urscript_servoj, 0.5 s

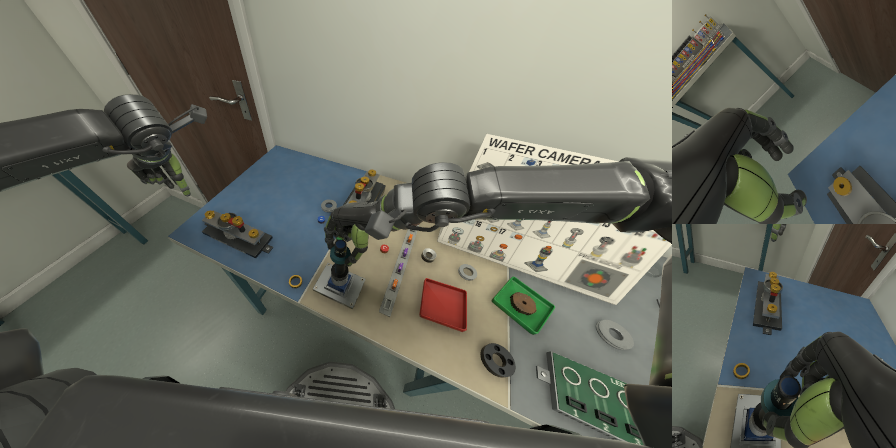R joints 98 37 -98 127 -102 44 -129, 341 26 161, -23 21 -95, 64 77 1, 22, tips 15 21 124, 14 71 125, 6 45 63, -10 42 56, -22 41 51. L joints 118 68 -119 106 -118 89 -83, 482 439 174, 0 0 -100, -51 -86 0, 41, tips 15 -19 124, 24 -74 125, 6 -75 125, -10 -40 66, -22 -39 60. Torso joints 430. Base. Head 6 50. Camera 99 9 544, 63 6 -77, 10 -99 0
servoj([1.7125, 0.6533, -1.7156, 2.2100, -1.7798, 0.7713, -2.2478]) # right
rq_move(197) # right
set_thumb([0.015, 0.021, 0.124]) # right
set_index([0.014, 0.071, 0.125]) # right
set_middle([0.006, 0.045, 0.063]) # right
set_ring([-0.010, 0.042, 0.056]) # right
set_little([-0.022, 0.041, 0.051]) # right
servoj([2.0622, 1.1825, -2.0751, 1.8487, -2.0559, 1.5502, -1.4542]) # left
rq_move(147) # left
set_thumb([0.015, -0.019, 0.124]) # left
set_index([0.024, -0.074, 0.125]) # left
set_middle([0.006, -0.075, 0.125]) # left
set_ring([-0.010, -0.040, 0.066]) # left
set_little([-0.022, -0.039, 0.060]) # left
set_torso([0.430])
set_base([0.000, 0.000, 0.0000])
set_head([0.1008, 0.8803])

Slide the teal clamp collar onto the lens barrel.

servoj([1.5559, 0.7039, -1.7564, 2.1296, -1.6893, 0.6055, -2.4178]) # right
rq_move(238) # right
set_thumb([0.016, 0.035, 0.121]) # right
set_index([0.017, 0.058, 0.122]) # right
set_middle([0.006, 0.044, 0.063]) # right
set_ring([-0.011, 0.042, 0.056]) # right
set_little([-0.021, 0.041, 0.051]) # right
servoj([2.0582, 1.1836, -2.0774, 1.8491, -2.0593, 1.5457, -1.4513]) # left
set_index([0.024, -0.075, 0.125]) # left
set_middle([0.006, -0.076, 0.126]) # left
set_little([-0.021, -0.040, 0.059]) # left
set_torso([0.432])
